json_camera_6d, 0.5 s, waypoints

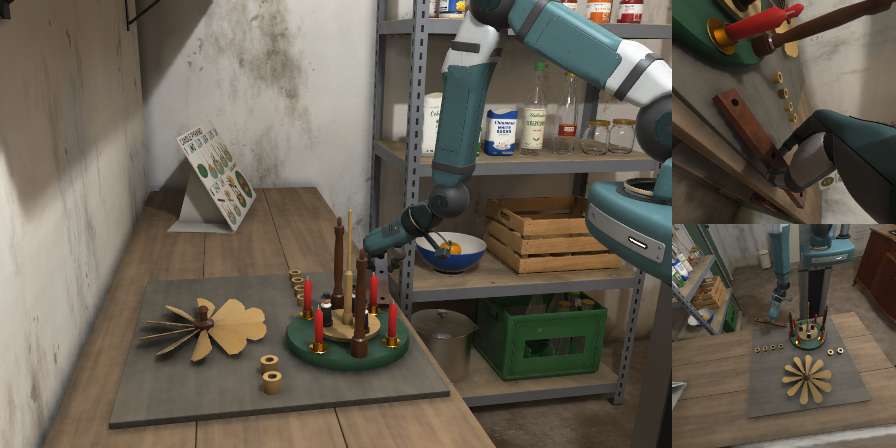R 95 92 1277, -1 64 77, -100 -3 1, 13, tips 16 25 124, 15 63 125, 6 44 70. Camera 521, 2 -96 -29
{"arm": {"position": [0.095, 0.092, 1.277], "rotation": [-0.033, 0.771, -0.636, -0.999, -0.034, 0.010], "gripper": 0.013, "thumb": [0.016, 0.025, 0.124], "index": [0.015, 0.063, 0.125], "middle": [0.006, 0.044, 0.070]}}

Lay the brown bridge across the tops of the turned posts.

{"arm": {"position": [0.106, 0.037, 1.219], "rotation": [-0.033, 0.771, -0.636, -0.999, -0.034, 0.011], "gripper": 0.000, "thumb": [0.015, 0.030, 0.123], "index": [0.015, 0.058, 0.124], "middle": [0.006, 0.043, 0.070]}}
